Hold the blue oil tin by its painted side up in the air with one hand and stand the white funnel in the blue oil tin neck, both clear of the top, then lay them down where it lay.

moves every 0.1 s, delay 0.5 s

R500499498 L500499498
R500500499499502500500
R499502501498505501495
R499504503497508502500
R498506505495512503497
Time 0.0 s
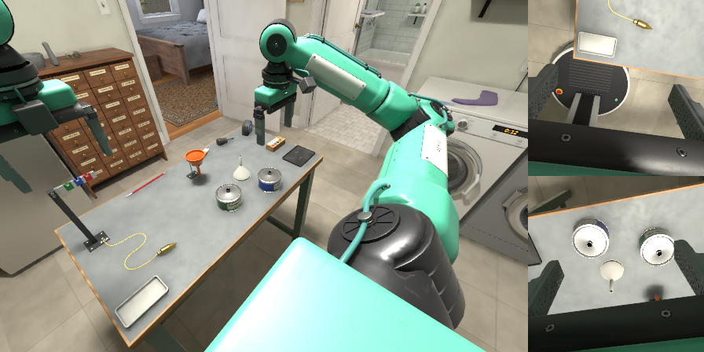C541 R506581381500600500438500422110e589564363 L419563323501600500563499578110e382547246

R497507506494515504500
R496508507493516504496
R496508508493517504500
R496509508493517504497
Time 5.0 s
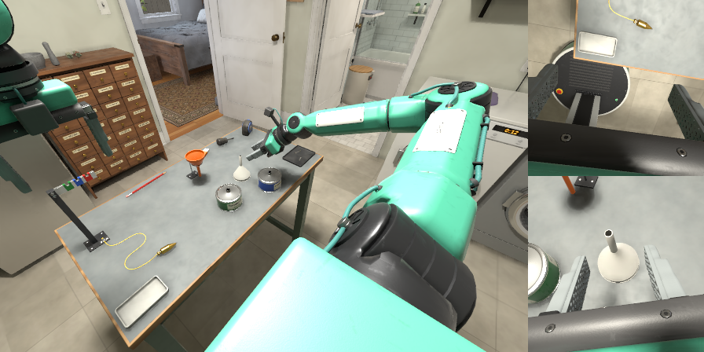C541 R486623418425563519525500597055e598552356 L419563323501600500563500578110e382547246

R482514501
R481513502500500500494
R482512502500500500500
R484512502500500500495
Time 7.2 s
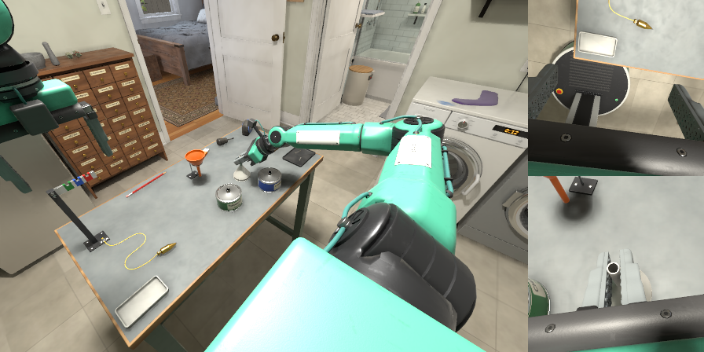C541 R472634421424562519525501597009e590573362 L419563323501600500563500578110e382547246

R490453491496499505500 L496502511518504493500
R484462485493499509500 L496502512518504493497
R479471481490498512500 L495502512518504494500
R476475478489497514500 L496502511518504494500
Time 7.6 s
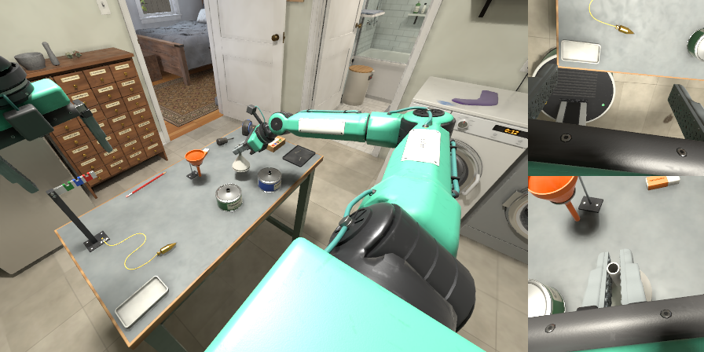C541 R472619420424562519525500597009e592567361 L417564326506599515565485575110e377547241

R473477476488497515500 L496501510518504494500
R473478476488497515500 L495500510518504493500
R473478475488497515500 L495500510518504493500
R474478476488497515500 L495501511518504494497
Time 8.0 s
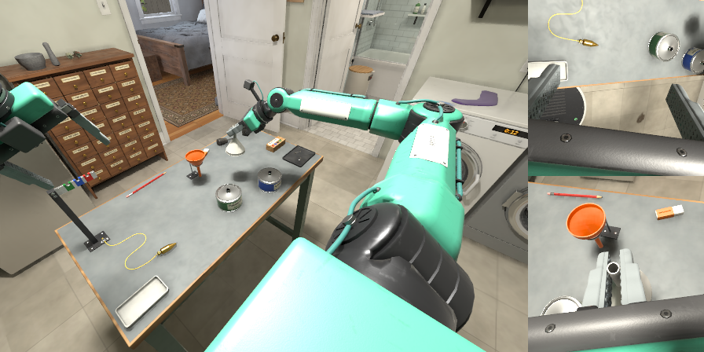C541 R468600417420558516524507597009e592564361 L416565332517591539566461564106e371556234

R474479476488498515500 L496500510518504494500
R474478476488498515500 L497500510518504494500
R474478476488497515500e482524506 L496500509518504494500
R475477477488497515500e481526505 L495500509518504493500e505532493
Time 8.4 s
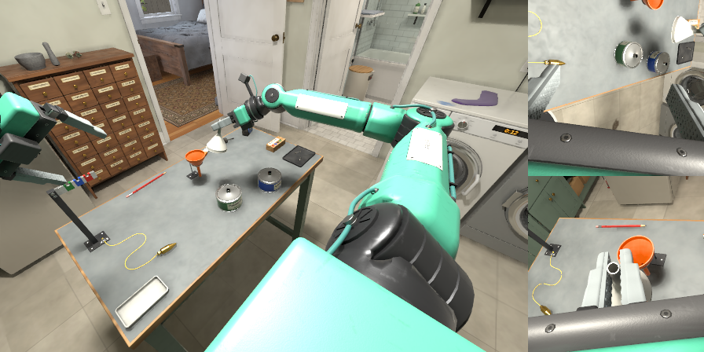C541 R457590408410543504517528595009e590569363 L414566337527576559565440547106e368568228

R475477477488497515500 L495499509518504493500
R475478476488498514500 L495499508518504494497
R475478476488498514500 L496499508518504494500
R476477477488497515500 L496499508518504494500
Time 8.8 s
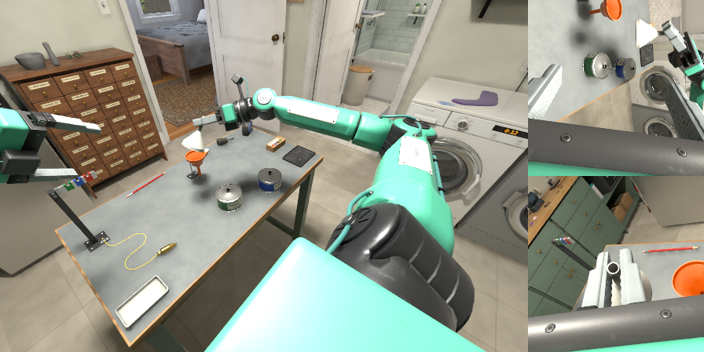C541 R446581399403522495506547588009e585577364 L412566342537555575561425525103e368582223

R476478477488497515500 L496499508518504493500
R477478478488498515500 L496499507518504493500
R478479479489498514500 L495498507518504493500
R481481481491498512500 L495498506518504494497
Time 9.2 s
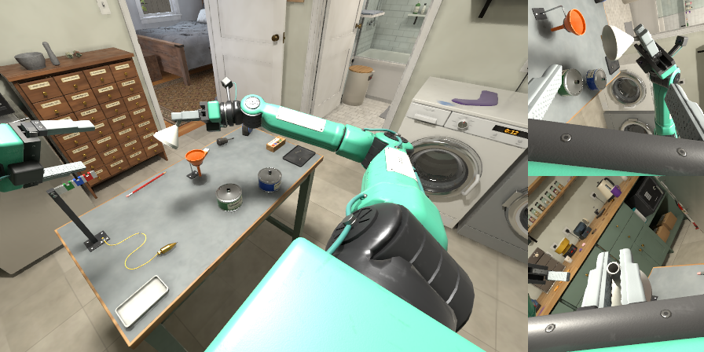C541 R435572389401500489491562578009e577587366 L410566346546531583554416501100e371595221

R486485486493498509500 L496498505517504495500
R491490490495499506500 L497498504515503495500
R495495494497500504500 L498498503511502496500
L499499501507501497500
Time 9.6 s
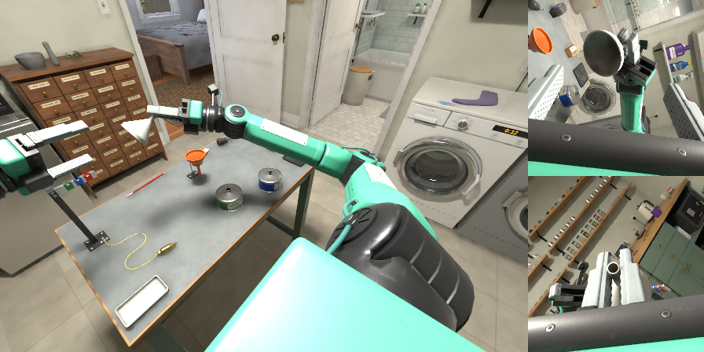C541 R425563380404477487474571566009e565602366 L407566350553504585545414476100e379610222

L499499499504501499500
hold
L500498499500500500500
hold
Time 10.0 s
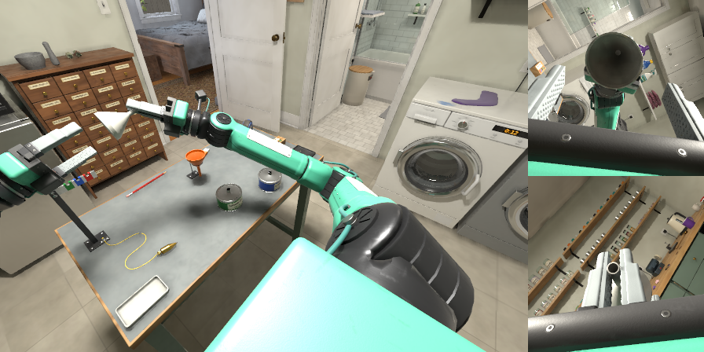C541 R419557375408462488463573557009e554613363 L405565353557479580536419453097e392621229

hold
hold
hold
L501498497
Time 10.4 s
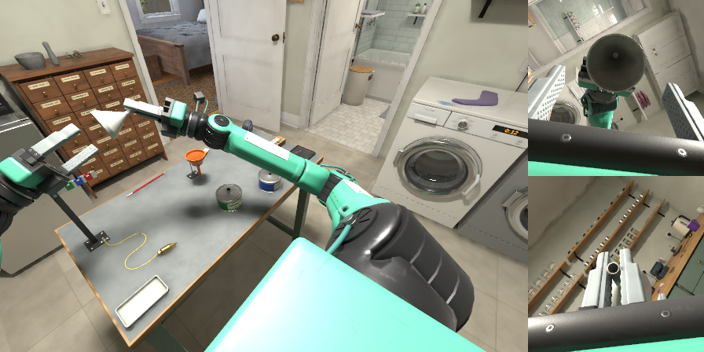C541 R418556374409461489461573556009e552614362 L405565353557473577534422447097e396624232

hold
L500498497
hold
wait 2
L505496506500500500497
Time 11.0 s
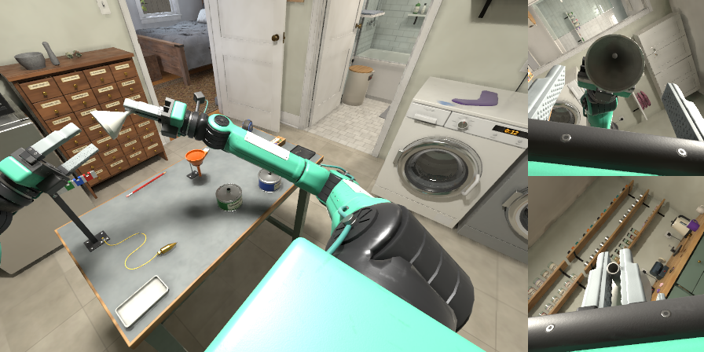C541 R418557374409461489461573556009e552614362 L405565353557473578534422448097e396623231

L509494514500500500495
L512493518
L512493518500500500496
L512493516
L511493513500500501496
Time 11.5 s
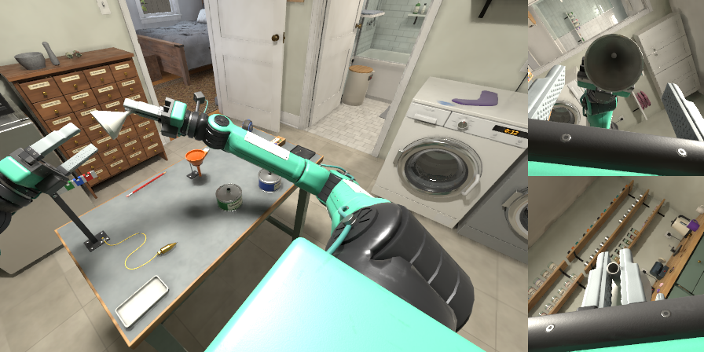C541 R418557374409461489461573556009e552614362 L405565353557473578534422448097e396623231

L510494512
L508495510
L505496505
L502498501
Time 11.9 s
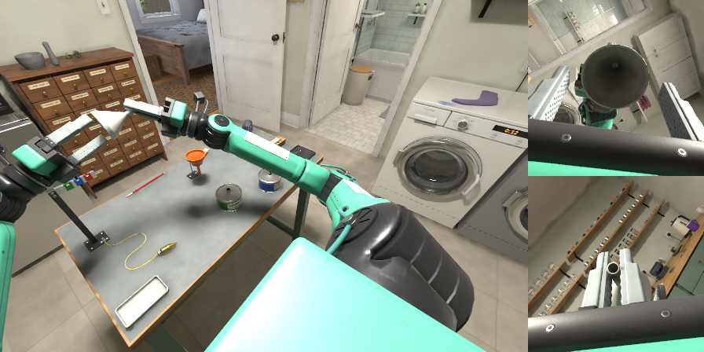C541 R418557374409461489461573556009e552614362 L409563360557473577534422448088e398620237

hold
hold
L500498498500500500480
hold
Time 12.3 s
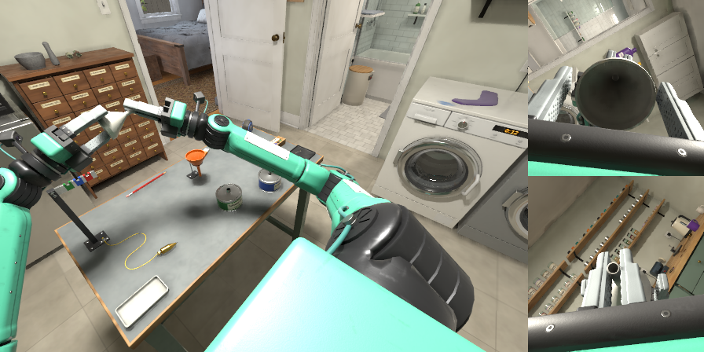C541 R418557374409461489461573556009e552614362 L413561366558473577534422448084e400617243

hold
hold
hold
L501499498
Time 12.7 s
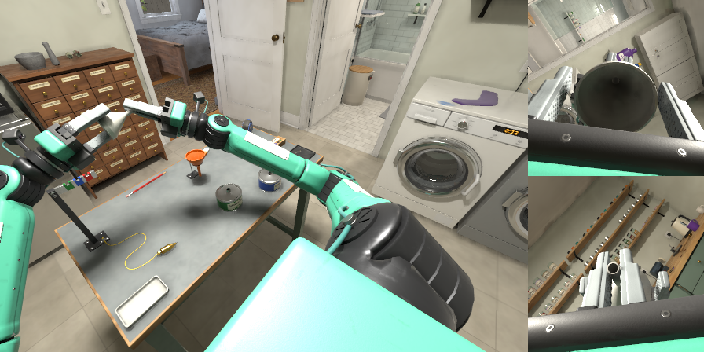C541 R418557374409461489461573556009e552614362 L413560367557473577534422448082e400617243

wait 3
R500498498500500500520
hold
L500499498
hold
R503500499500500500507
R512504500
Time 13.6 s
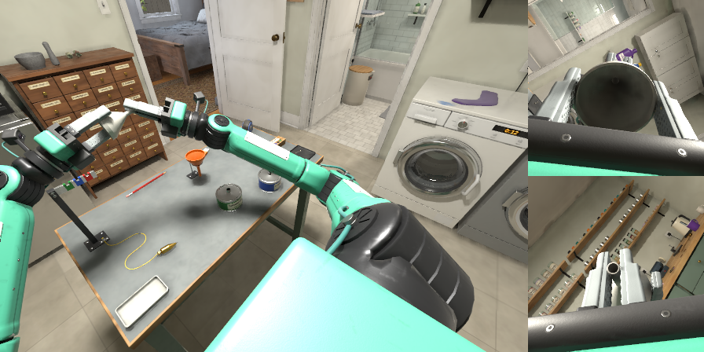C541 R418557374409461489461573556009e552614362 L413560367557474578534422448068e400617243

R524510501501500500510
R537516504503500498500
R544522507505500496507
R546528509509500494500
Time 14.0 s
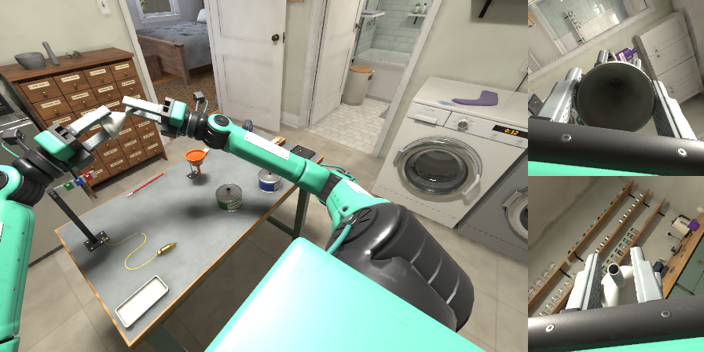C541 R418556374409461489461574556029e552614363 L414560367557474577534422448066e400617243

R544532511512500492507 L501498498
R544533513514500491500e535499482 L502495497498500502500e491492498
R544533514515500491507e531500481 L505492495496501506500
R544534514515500490500e530496482 L508489492493502510500
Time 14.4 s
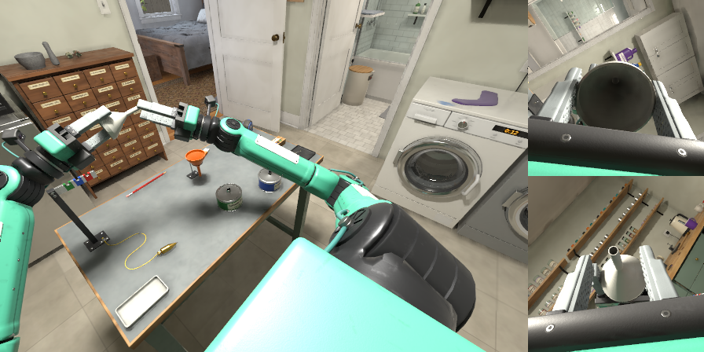C541 R427561376408462488462573557046e561616359 L414560367557474577534422448066e400617243

R545534514514500490507e529492484 L510486490491502512500
R545534514514500490500 L511484490489502514500
R545535514514500490507 L512484489489502514500
R545534514514500490500 L511484489489503514500
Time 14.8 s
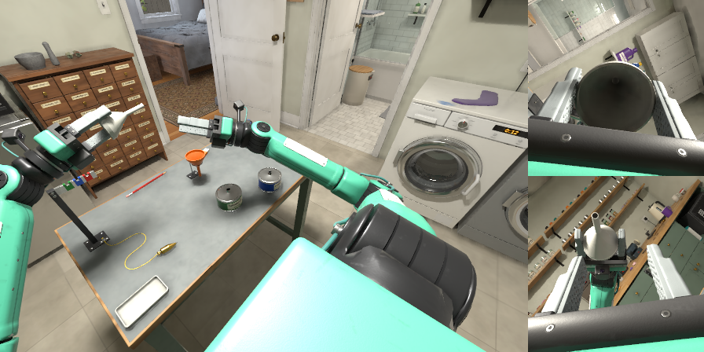C541 R446574381405474484470567568060e579615351 L414560367558475578535422449066e399616243

R546534515514500490507 L511484489489503514500
R545534515515500490500 L512484488489502515500
R545535515515500490507 L513487487489502515500
R546534515514500490500 L513489486489503514500
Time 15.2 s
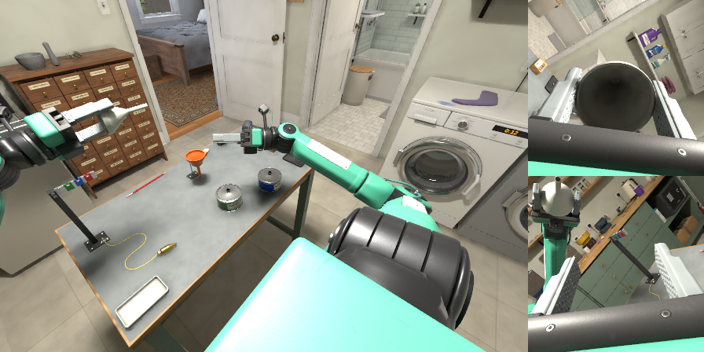C541 R465589388402491481479555581074e592613343 L418555364563495578547423457066e388604241

R546534516514501490507 L514491485489503514500
R546535516514501490500e511496490 L516493484489503515500
R546535516514500490506 L517496483489503515500
R545533516514500490500 L516497483489502514500
